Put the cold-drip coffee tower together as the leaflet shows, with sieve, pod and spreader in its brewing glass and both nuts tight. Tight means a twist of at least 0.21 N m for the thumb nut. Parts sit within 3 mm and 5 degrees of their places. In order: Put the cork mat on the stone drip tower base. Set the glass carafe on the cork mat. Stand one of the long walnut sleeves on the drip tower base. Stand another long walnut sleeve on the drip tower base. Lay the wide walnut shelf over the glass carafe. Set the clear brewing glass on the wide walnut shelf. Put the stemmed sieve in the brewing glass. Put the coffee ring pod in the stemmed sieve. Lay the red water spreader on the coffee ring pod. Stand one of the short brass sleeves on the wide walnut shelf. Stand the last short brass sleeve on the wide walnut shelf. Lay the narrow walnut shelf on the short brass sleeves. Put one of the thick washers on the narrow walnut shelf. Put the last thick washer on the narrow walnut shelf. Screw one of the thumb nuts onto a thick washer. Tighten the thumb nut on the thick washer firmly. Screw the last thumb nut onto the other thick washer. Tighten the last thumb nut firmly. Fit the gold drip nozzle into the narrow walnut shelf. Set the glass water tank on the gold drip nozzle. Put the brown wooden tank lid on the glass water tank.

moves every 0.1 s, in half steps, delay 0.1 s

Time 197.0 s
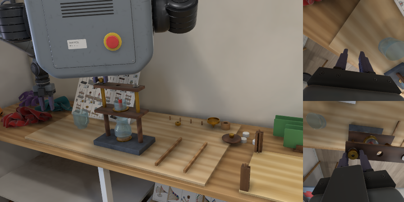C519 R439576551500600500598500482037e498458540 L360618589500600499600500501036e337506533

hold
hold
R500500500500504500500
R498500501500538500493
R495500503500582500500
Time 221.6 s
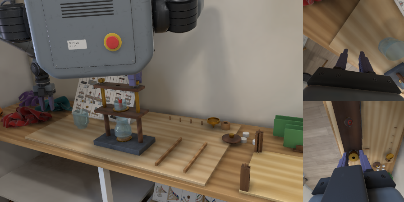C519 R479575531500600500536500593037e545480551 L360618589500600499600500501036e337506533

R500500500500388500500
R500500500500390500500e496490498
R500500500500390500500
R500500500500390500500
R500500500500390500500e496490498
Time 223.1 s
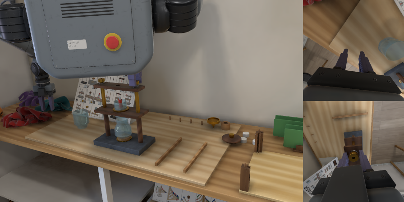C519 R479575531501600500468501405037e542473549 L360618589500600499600500501036e337506533

R500500500498390501500
R500500500498390501500e500488496
R501500502500390500500
R501500502500390500500
R500500500500390500500
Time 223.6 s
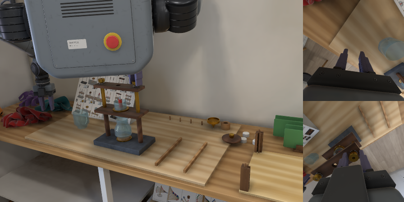C519 R479575531500600501566500425037e541470548 L360618589500600500600500501036e337505533

R500500500500390500500e497488495
R500500500500392500485
R500500500500426500500
R500500500500472500500
R500500500
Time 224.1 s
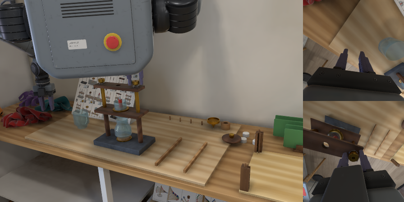C519 R479575531500600501600500501031e541468547 L360618589500600499600500501036e337506533

hold
hold
R500500500500504500493
R500500500500538500500
R500500500500582500504e501504502
R500500500500606500500
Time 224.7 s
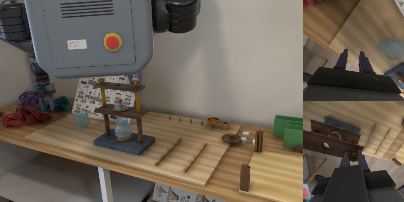C519 R479575531500600501599500489027e541469547 L360618589500600499600500501036e337506533

R500500500500610500500
R500500500500610500500e502506503
R500500500500610500500
R500500500500610500500
R500500500500612500500e504508502
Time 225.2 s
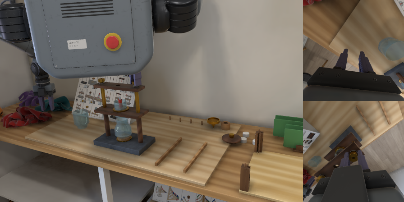C519 R479575531500600501542500409027e541471548 L360618589500600500600500501036e337506533

R500500500500612500500
R500500500500610500500
R500500500500610500500e504506502
R500500500500610500500
R500500500500610500500
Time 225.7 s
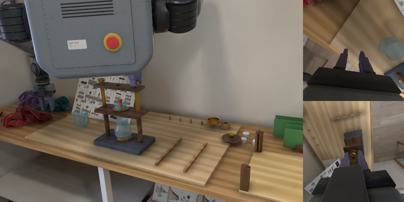C519 R479575531500600500441500419027e542473549 L360618589500600499600500501036e337506533

R500500500500610500500e504508502
R500500500500612500500
R500500500500610500500
R500500500500610500500e503506501
R500500500500610500500
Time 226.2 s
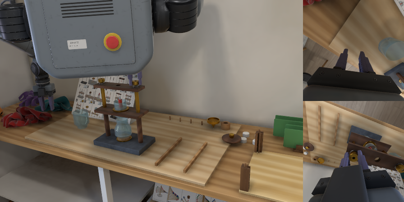C519 R479575531500600500401500512027e543476550 L360618589500600499600500501036e337506533

R500500500500610500500
R500500500500610500500e504508502
R500500500500610500500
R500500500500612500500
R500500500500612500500e501506502
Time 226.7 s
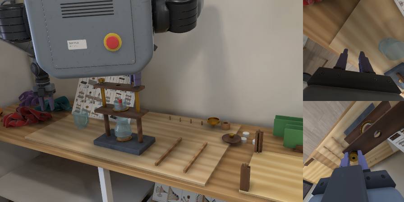C519 R479576531500600500461500592027e544478550 L360618589500600500600500501036e337506533

R500500500500610500500
R500500500500610500500
R500500500500608500500e501506502
R500500500500574500500
R500500500500528500500
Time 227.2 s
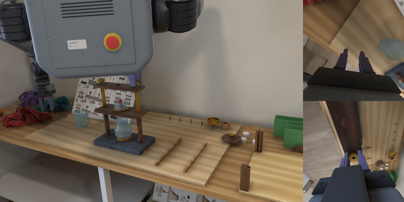C519 R479576531500600500561500579027e544481551 L360618589500600499600500501036e337506533

hold
hold
R500500500500500500510
hold
hold
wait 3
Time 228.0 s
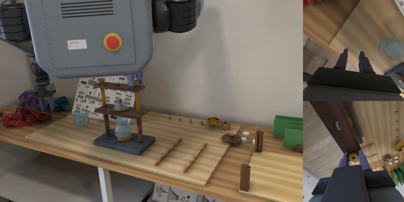C519 R479576531500600501570500571037e544481551 L360618589500600499600500501036e337506533

R500500500500482500500
R500500500500440500500
R500500500500404500500e498490497
R500500500500392500500
R500498500500390500500
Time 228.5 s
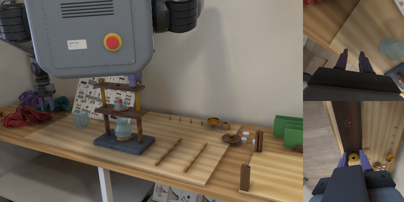C519 R479576531499600500545500589037e544480551 L360618589500600499600500501036e337506533

R500500500500390500500e499490498
R500500500500390500500
R500500500500388500500
R500500500500390500500e496490498
R502500499500390500500
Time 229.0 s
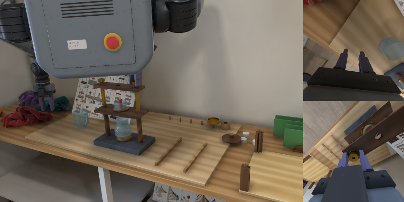C519 R479576531500600500436500577037e544478550 L360618589500600499600500501036e337506533

R502500499500390500500
R499500498500390500500e496488498
R500500500500390500500
R500500500500390500500
R500500500500390500500e496488498
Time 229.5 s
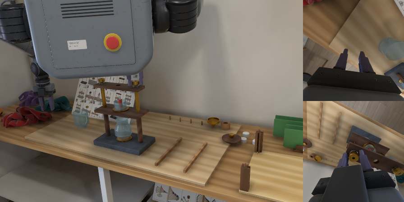C519 R479576531500600500402500482037e543475549 L360618589500600499600500501036e337506533

R500500500500388500500
R500500500500390500500
R500500500500390500500e499490498
R501498502500390500500
R501498502500388500500
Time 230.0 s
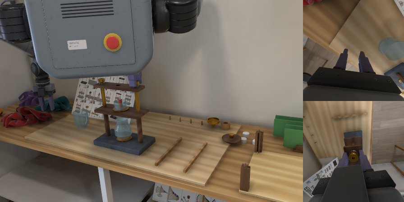C519 R479576531501600500467501406037e541473549 L360618589500600499600500501036e337506533

R500500500498390501500e500490496
R500500500498390501500
R500500500500390500500
R500500500500390500500e498490497
R500500500500390500500
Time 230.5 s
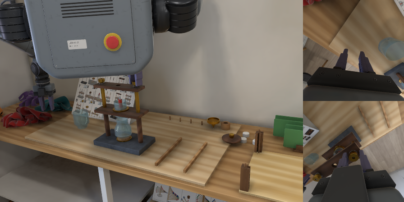C519 R479575531500600500558500419037e541470548 L360618589500600499600500501036e337506533

R500500500500390500500
R500500500500406500485e497490495
R500500500500450500500
R500500500500486500500
hold
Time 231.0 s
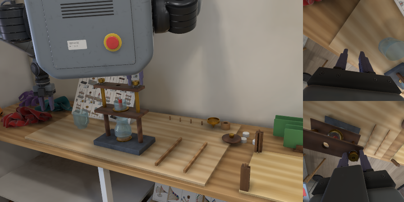C519 R479575531500600501600500500036e540468547 L360618589500600499600500501036e337506533

hold
hold
R500500500500518500493
R500500500500560500500
R500500500500596500504
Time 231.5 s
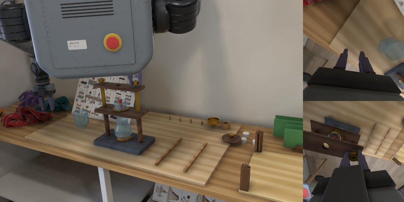C519 R479575531500600501599500489027e540468547 L360618589500600499600500501036e337506533

R500500500500610500500e502506503
R500500500500610500500
R500500500500610500500
R500500500500612500500e502508503
R502500499500610500500
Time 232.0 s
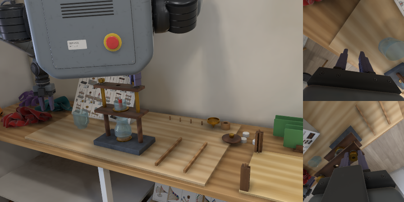C519 R479575531500600501541500409027e541471548 L360618589500600500600500501036e337506533

R502500499500610500500
R500500500500612500500e504506502
R500500500500612500500
R500500500500610500500
R500500500500610500500e504508502
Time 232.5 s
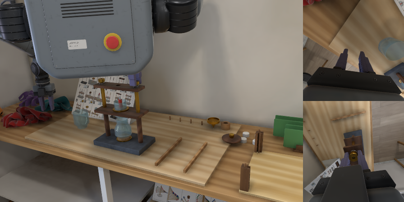C519 R479576531500600500441500419027e542473549 L360618589500600499600500501036e337506533

R500500500500612500500
R500500500500610500500
R500500500500610500500e503506501
R500500500500610500500
R500500500500612500500
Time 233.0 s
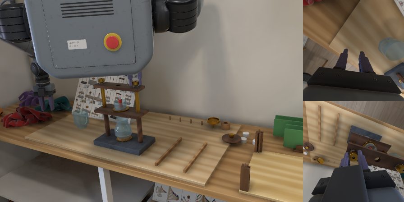C519 R479576531500600500401500512027e543476549 L360618589500600499600500501036e337506533

R500500500500612500500e501510502
R500500500500610500500
R500500500500610500500
R500500500500612500500e501506502
R500500500500612500500
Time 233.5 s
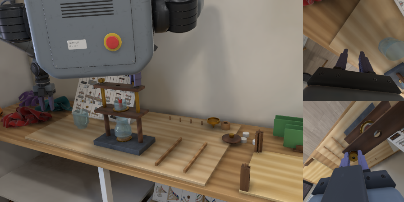C519 R479576531499600500452500588027e544479550 L360618589500600499600500501036e337506533

R500500500500610500500
R500500500500610500500e501506502
R500500500500610500500
R500500500500592500500
R500500500500550500500
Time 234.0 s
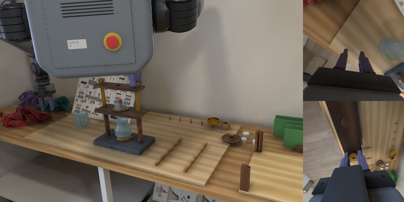C519 R479576531499600501560500580027e544481551 L360618589500600499600500501036e337506533

hold
hold
R500500500500500500510
hold
hold
hold
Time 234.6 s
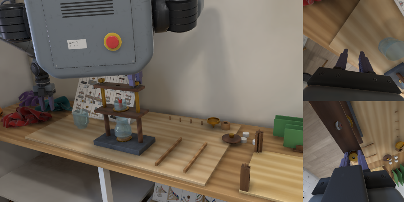C519 R479576531500600501570500571031e545481551 L360618589500600499600500501036e337506533

R500500500500496500500
R500500500500462500500e501490497
R500500500500418500500
R500500500500396500500
R500500500500390500500e496492498
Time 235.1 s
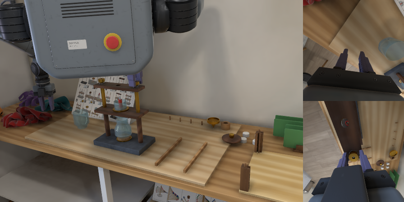C519 R479576531499600500545500589037e544480551 L360618589500600499600500501036e337506533

R500500500500390500500
R500500500500390500500
R500500500500390500500e496490498
R500500500500390500500
R500500500500390500500
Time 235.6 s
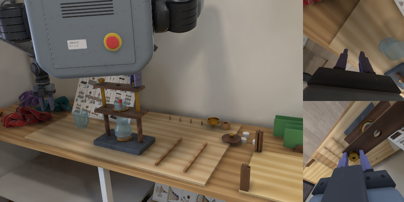C519 R479576531500600500445500583037e544478550 L360618589500600499600500501036e337506533

R500500500500390500500e495488496
R500500500500390500500
R500500500500388500500
R500498500500390500500e496490498
R500500500500390500500
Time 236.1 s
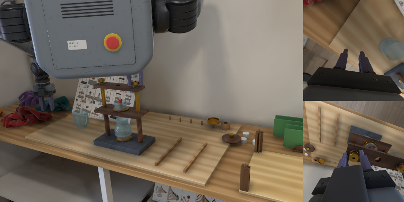C519 R479576531500600500400500504037e543476550 L360618589500600499600500501036e337506533

R500500500500390500500e496488498
R500500500500390500500
R500500500500388500500
R500500500500390500500e499490498
R500500500498390501500
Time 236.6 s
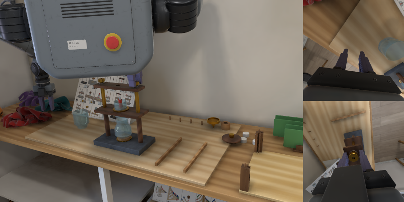C519 R479576531501600500448501415037e541473549 L360618589500600500600500501036e337506533

R500500500498390501500e500488496
R500500500500390500500
R500500500500390500500
R500500500500390500500
R501500502500390500500e499488494
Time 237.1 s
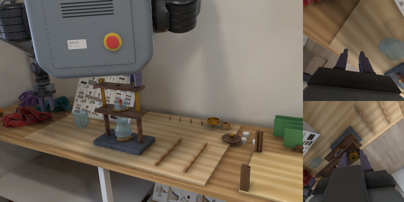C519 R479576531500600500558500418037e541471548 L360618589500600499600500501036e337506533

R500500500500390500500
R500500500500392500485
R500500500500426500500
R500500500500472500500
hold
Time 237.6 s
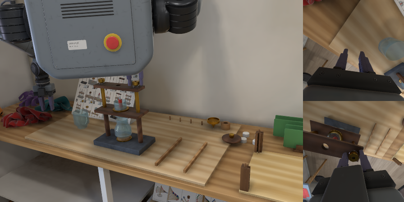C519 R479576531500600501600500499034e540469547 L360618589500600499600500501036e337506533

hold
hold
R500500500500504500493
R500500500500538500500e500496500
R500500500500582500504
R500500500500606500500
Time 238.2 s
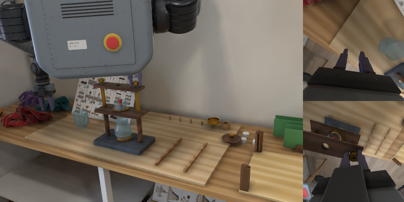C519 R479576531500600501599500489027e540469547 L360618589500600499600500501036e337506533

R500500500500610500500e505506504
R500500500500610500500
R500500500500610500500
R500500500500610500500e504508502
R500500500500610500500
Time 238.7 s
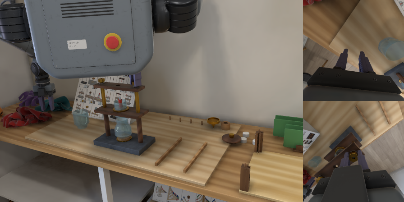C519 R479576531501600501541500409027e541471548 L360618589500600499600500501036e337506533

R500500500500612500500
R500500500500612500500e504506502
R500500500500610500500
R500500500500610500500
R500500500500610500500
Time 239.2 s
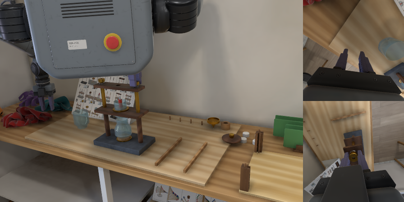C519 R479576531501600500449500414027e542474549 L360618589500600500600500501036e337506533

R500500500500610500500e503506501
R500500500500610500500
R500500500500612500500
R500500500500612500500e504508502
R500500500500610500500
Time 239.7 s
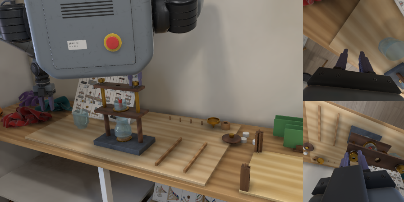C519 R479576531500600500401500512027e543477550 L360618589500600499600500501036e337506533

R500500500500610500500
R500500500500610500500e501506502
R500500500500610500500
R500500500500612500500
R500500500500610500500e500504500
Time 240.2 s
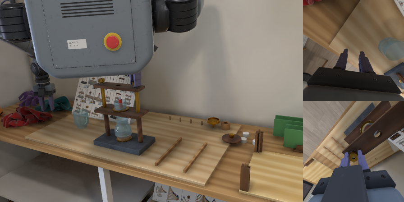C519 R479576531499600500462500592027e544479550 L360618589500600500600500501036e337506533

R500500500500610500500
R500500500500610500500
R500500500500608500500
R500500500500574500500
R500500500500528500500
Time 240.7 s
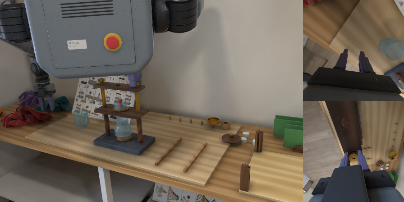C519 R479576531499600501553500585027e544481551 L360618589500600499600500501036e337506533

hold
hold
R500500500500500500510
hold
hold
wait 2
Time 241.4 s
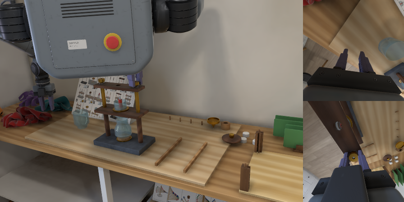C519 R479576531499600501571500571037e544482551 L360618589500600499600500501036e337506533

hold
R500500500500482500500e499492498
R500500500500438500500
R500498500500402500500
R500500500500390500500e498490497
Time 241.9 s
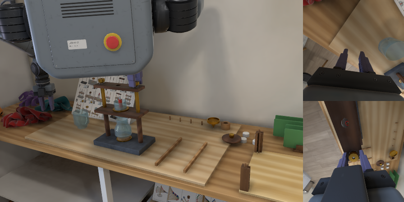C519 R479576531499600501545500589037e544481551 L360618589500600499600500501036e337506533

R500500500500390500500
R500500500500388500500
R500500500500388500500e496490498
R500500500500388500500
R500500500500388500500
